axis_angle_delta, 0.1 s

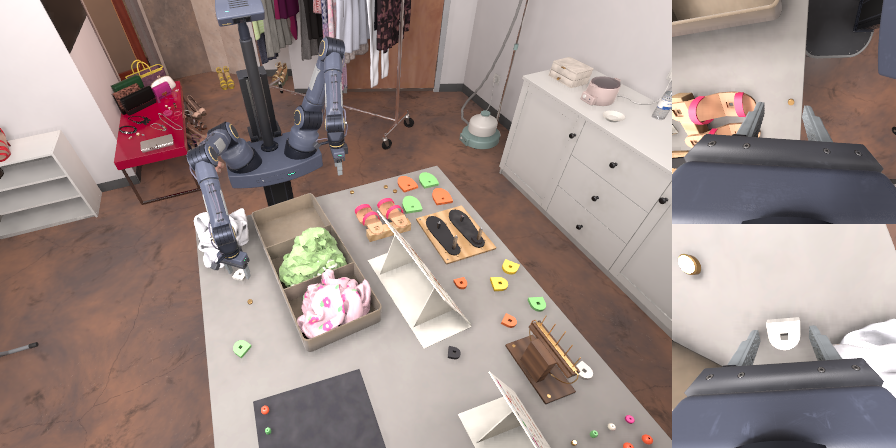R 644 -273 23, 0 0 -100, -63 -78 0, 71. L 352 250 183, 0 0 -100, -99 11 0, 55. Base. Camera 1688 -116 1241, -68 17 -71, 30 95 -7

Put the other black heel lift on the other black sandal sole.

right position: 0.0 0.0 -0.6; rotation: -0.01 1.00 0.01 0.1; gripper: 3.1
left position: 0.0 0.0 0.0
base: 0.0 0.0 0.0
